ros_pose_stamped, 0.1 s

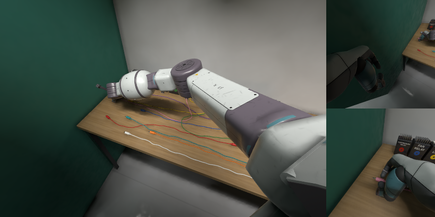R 975 -50 -1, 30 31 -90, 71 -70 0, 5, tips 24 40 133, 26 78 135, 9 54 92. L 537 417 440, -14 -17 -98, -97 -19 17, 6, tips 24 -39 133, 26 -78 135, 9 -54 93. Base. Head -27 47. Camera 179 -36 656, 61 -31 -73, -45 -89 0
right_pose: {position: {x: 0.9745, y: -0.0497, z: -0.0011}, orientation: {x: -0.901, y: -0.374, z: -0.202, w: 0.086}}
right_gripper: {position: 0.0055}
right_thumb: {thumb_x: 0.0244, thumb_y: 0.0398, thumb_z: 0.1327}
right_index: {index_x: 0.0264, index_y: 0.0775, index_z: 0.1354}
right_middle: {middle_x: 0.0088, middle_y: 0.0539, middle_z: 0.0924}
left_pose: {position: {x: 0.5371, y: 0.4173, z: 0.4401}, orientation: {x: 0.771, y: -0.628, z: -0.002, w: 0.109}}
left_gripper: {position: 0.0062}
left_thumb: {thumb_x: 0.0240, thumb_y: -0.0392, thumb_z: 0.1334}
left_index: {index_x: 0.0262, index_y: -0.0777, index_z: 0.1353}
left_middle: {middle_x: 0.0087, middle_y: -0.0540, middle_z: 0.0926}
base: {forward: 0.0000, left: 0.0000, turn_left: 0.000}
head: {pan: -0.470, tilt: 0.821}

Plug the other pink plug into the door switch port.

right_pose: {position: {x: 0.9745, y: -0.0495, z: -0.0044}, orientation: {x: -0.901, y: -0.375, z: -0.202, w: 0.086}}
right_gripper: {position: 0.0052}
right_thumb: {thumb_x: 0.0239, thumb_y: 0.0397, thumb_z: 0.1332}
right_index: {index_x: 0.0264, index_y: 0.0755, index_z: 0.1354}
right_middle: {middle_x: 0.0088, middle_y: 0.0545, middle_z: 0.0917}
left_pose: {position: {x: 0.5381, y: 0.4171, z: 0.4398}, orientation: {x: 0.771, y: -0.628, z: -0.002, w: 0.109}}
left_gripper: {position: 0.0064}
left_thumb: {thumb_x: 0.0242, thumb_y: -0.0389, thumb_z: 0.1336}
left_index: {index_x: 0.0259, index_y: -0.0770, index_z: 0.1357}
left_middle: {middle_x: 0.0087, middle_y: -0.0541, middle_z: 0.0927}
base: {forward: 0.0001, left: 0.0000, turn_left: 0.000}
